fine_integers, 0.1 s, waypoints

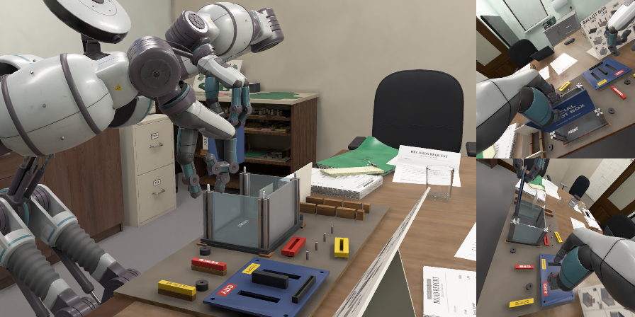R 702 -316 965, -1 0 -100, 47 88 -1, 17, tips 22 32 153, 23 84 155, 9 54 92. L 589 -14 1030, 4 -2 -100, -100 1 -4, 2, tips 22 -46 153, 34 -69 154, 9 -67 155. Base. Camera 1177 -1154 1223, -43 88 -21, 90 44 -1
70169,-31599,96450,-7570,-30401,96,1673,2181,3189,15308,2278,8370,15486,894,5434,9239,58870,-1445,103000,-22077,22216,-663,193,2156,-4565,15260,3402,-6856,15442,909,-6741,15455,0,0,0

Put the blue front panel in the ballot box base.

70134,-31517,96479,-7571,-30408,96,1689,2172,3160,15307,2322,8371,15487,889,5394,9152,58664,-1752,102000,-22105,22255,-675,0,2157,-5024,15154,3306,-6557,15342,881,-6445,15261,7,22,8
